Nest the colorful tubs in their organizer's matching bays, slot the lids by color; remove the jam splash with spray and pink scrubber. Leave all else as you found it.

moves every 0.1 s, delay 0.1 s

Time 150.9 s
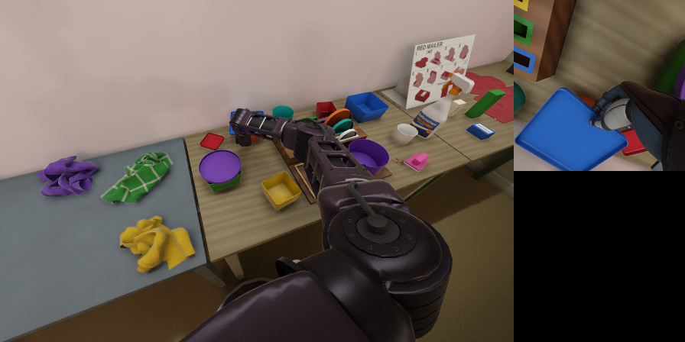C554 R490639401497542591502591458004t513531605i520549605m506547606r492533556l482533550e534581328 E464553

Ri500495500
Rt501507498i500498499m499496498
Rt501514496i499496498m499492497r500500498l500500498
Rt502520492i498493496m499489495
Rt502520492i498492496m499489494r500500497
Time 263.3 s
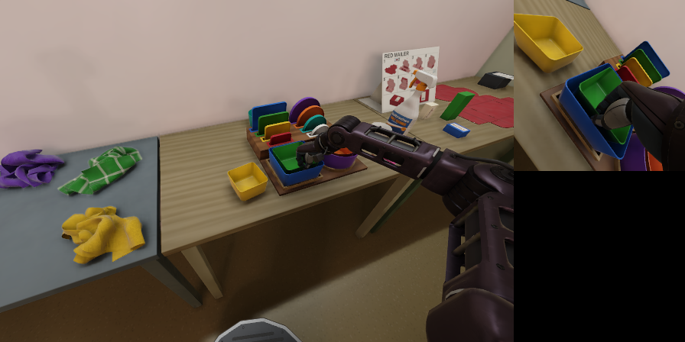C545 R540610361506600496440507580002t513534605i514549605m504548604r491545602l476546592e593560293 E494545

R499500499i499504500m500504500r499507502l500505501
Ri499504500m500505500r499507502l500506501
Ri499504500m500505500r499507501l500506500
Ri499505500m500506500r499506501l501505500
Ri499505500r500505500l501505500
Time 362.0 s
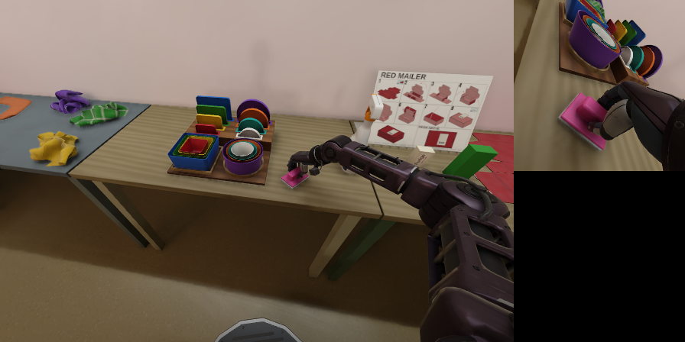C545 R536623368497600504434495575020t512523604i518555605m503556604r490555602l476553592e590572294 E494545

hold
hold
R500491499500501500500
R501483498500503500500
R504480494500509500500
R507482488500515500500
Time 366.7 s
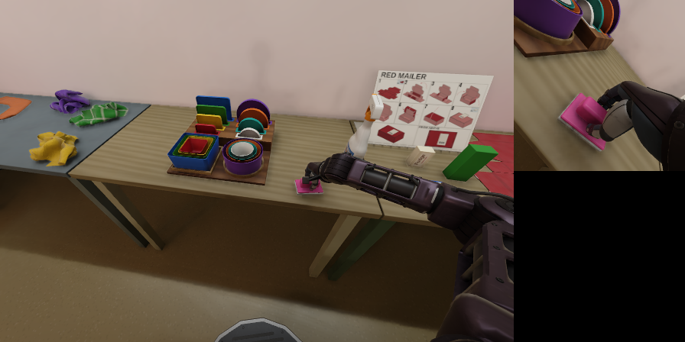C545 R547623356500600506493494600032t513517604i518562605m503562605r490562603l476561592e599571284 E494545

Rt500494501l501503500
hold
R500498499
R500490499t500501500
R500480498t500503500
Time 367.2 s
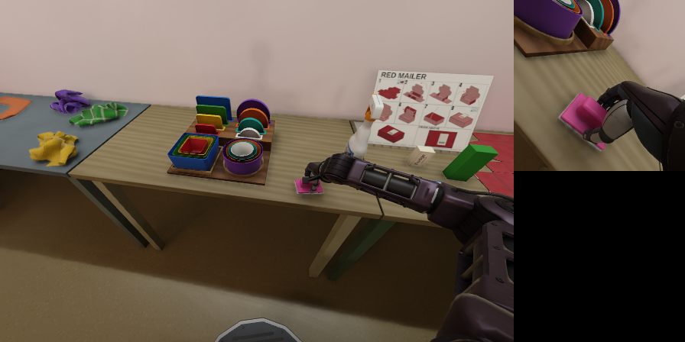C545 R547623355500600505493495600044t513509605i518566605m503566606r490566603l477568592e599571284 E494545

R499472497t500504500
R498467496
R498466493
R497464488
R496462480
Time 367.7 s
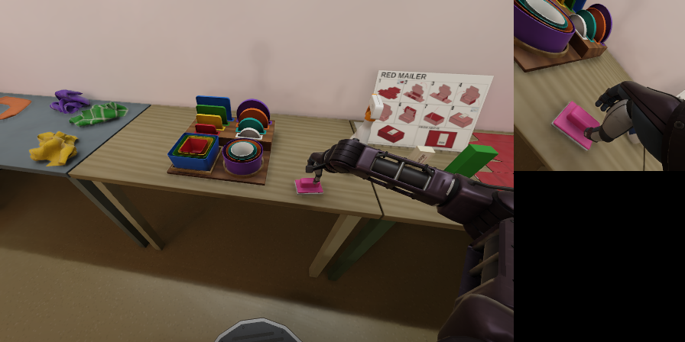C545 R547610354500600506493494600041t513512605i518566605m503566606r490566603l477568592e600566284 E494545

R495461474
R495464474e508481492
R495470477e507479493
R496477483e505480495
R497485488e503486497
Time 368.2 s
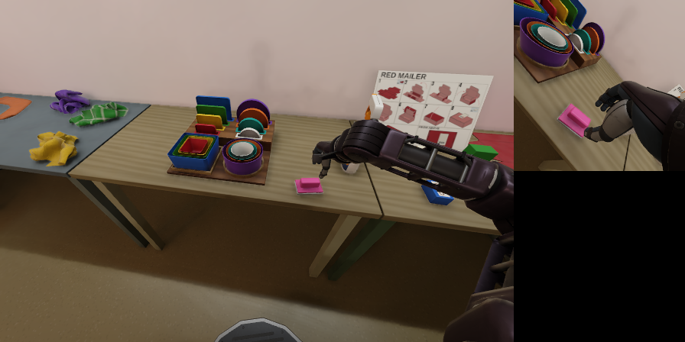C545 R545593343500600506493494600040t513512605i518566605m503566606r490566603l477568592e604558280 E494545

R499492494e502492498
R499497497499500500500
hold
R499500500
hold
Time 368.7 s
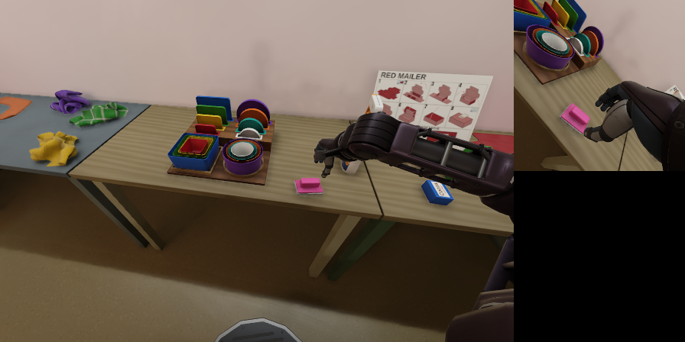C545 R545589340500600505493495600040t513512605i518566605m503566606r490566603l477568592e604554280 E494545

hold
hold
hold
hold
hold
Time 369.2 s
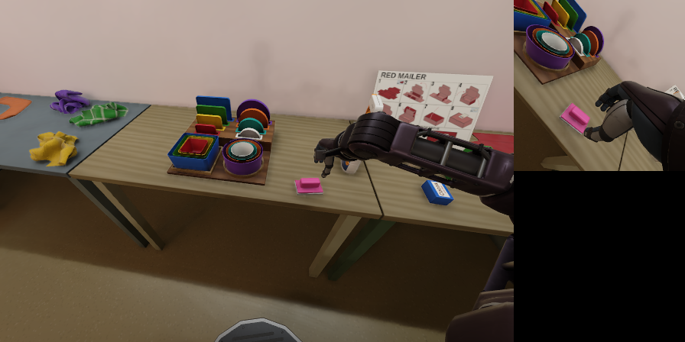C545 R545589340500600505493495600040t513512605i518566605m503566606r490566603l477568592e604554279 E494545

hold
hold
hold
hold
hold
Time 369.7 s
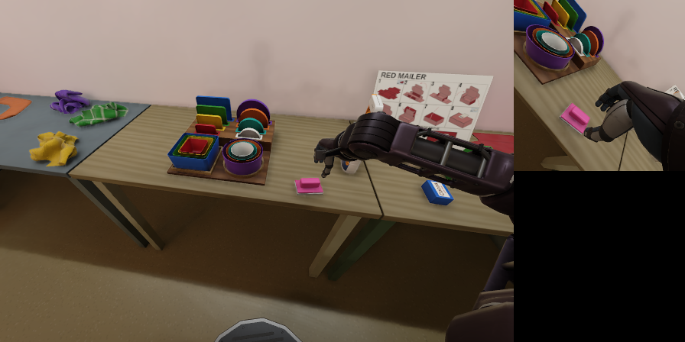C545 R545589340500600505493495600040t513512605i518566605m503566606r490566603l477568592e604554279 E494545

done
